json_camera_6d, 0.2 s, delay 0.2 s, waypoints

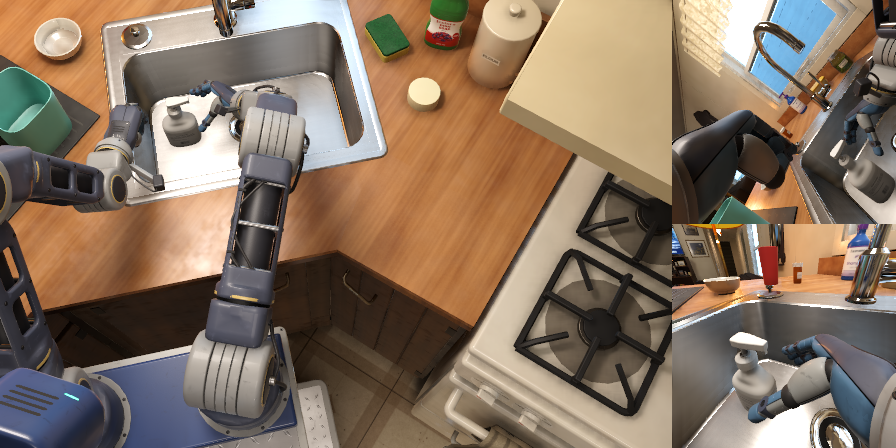R -303 -254 1506, -76 39 52, -24 -91 35, 81, tips 13 -8 104, 18 85 106, 3 87 106, -11 87 102. L -368 -196 1294, 2 -21 98, -10 97 21, 0, tips 18 -37 67, 15 -39 104, 5 -37 62, -8 -34 56. Camera 2177, 1 -36 -93
{"right": {"position": [-0.303, -0.254, 1.506], "rotation": [-0.604, -0.140, -0.784, -0.238, -0.908, 0.345], "gripper": 0.081, "thumb": [0.013, -0.008, 0.104], "index": [0.018, 0.085, 0.106], "middle": [0.003, 0.087, 0.106], "ring": [-0.011, 0.087, 0.102]}, "left": {"position": [-0.368, -0.196, 1.294], "rotation": [0.995, 0.104, 0.003, -0.102, 0.973, 0.207], "gripper": 0.000, "thumb": [0.018, -0.037, 0.067], "index": [0.015, -0.039, 0.104], "middle": [0.005, -0.037, 0.062], "ring": [-0.008, -0.034, 0.056]}}

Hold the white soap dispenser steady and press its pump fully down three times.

{"right": {"position": [-0.291, -0.261, 1.458], "rotation": [-0.604, -0.140, -0.785, -0.240, -0.907, 0.346], "gripper": 0.081, "thumb": [0.012, -0.007, 0.104], "index": [0.018, 0.086, 0.106], "middle": [0.003, 0.087, 0.106], "ring": [-0.010, 0.087, 0.102]}, "left": {"position": [-0.367, -0.195, 1.295], "rotation": [0.995, 0.102, 0.003, -0.100, 0.973, 0.206], "gripper": 0.000, "thumb": [0.018, -0.037, 0.067], "index": [0.014, -0.040, 0.105], "middle": [0.005, -0.037, 0.062], "ring": [-0.009, -0.034, 0.057]}}
